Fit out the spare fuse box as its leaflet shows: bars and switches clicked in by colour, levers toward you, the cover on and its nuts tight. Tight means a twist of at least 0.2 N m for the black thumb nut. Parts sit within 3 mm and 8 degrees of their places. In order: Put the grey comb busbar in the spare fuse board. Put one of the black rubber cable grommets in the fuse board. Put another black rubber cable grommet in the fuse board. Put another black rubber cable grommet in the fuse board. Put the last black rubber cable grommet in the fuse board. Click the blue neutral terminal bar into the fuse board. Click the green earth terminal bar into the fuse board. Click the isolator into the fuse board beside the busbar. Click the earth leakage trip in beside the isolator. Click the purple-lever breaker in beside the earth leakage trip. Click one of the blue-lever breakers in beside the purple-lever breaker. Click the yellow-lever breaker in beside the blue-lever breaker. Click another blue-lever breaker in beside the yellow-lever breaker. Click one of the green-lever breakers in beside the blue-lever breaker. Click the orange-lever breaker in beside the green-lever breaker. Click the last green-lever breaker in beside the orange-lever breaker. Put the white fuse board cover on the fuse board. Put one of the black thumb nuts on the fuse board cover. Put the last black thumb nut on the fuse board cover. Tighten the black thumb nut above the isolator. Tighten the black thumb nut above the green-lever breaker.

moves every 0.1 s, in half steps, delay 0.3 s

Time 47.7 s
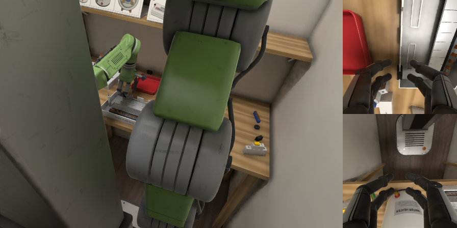C543 R529633360500600500406500535025t519479646i518520647m482520647r482480647e508593289 L458653453490599504464500407038t518528646i518474647m482473646r482526647e435595379

L507458447519578507500
L509466448520578511500
L509470452520572513500
L509478462518556512500
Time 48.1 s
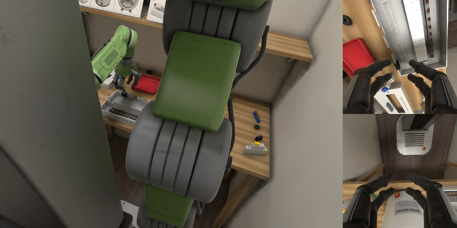C543 R529633360500600500406500535025t519479646i518520647m482520647r482480647e508593289 L459640443493598519425508434037t518527646i518473647m482473647r482526646e430596364

L506486473513538508500
L504492485507520505500
hold
hold
